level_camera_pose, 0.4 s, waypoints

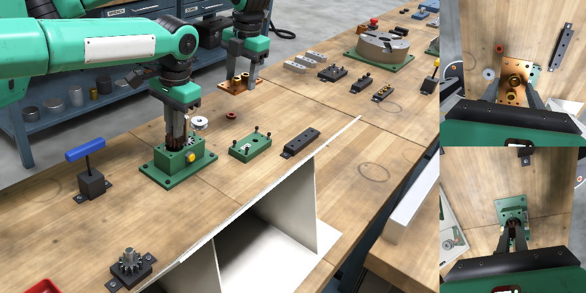R -66 468 707, 0 100 0, -75 0 66, 13. L 84 421 880, 0 100 -1, 75 0 -66, 58. Camera 580, 4 58 81, 100 -7 0
R483617427500600500425500566013 L521605470500600499575500434058

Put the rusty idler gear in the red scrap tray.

R478608414500600500414500550000 L521605470500600499575500434048
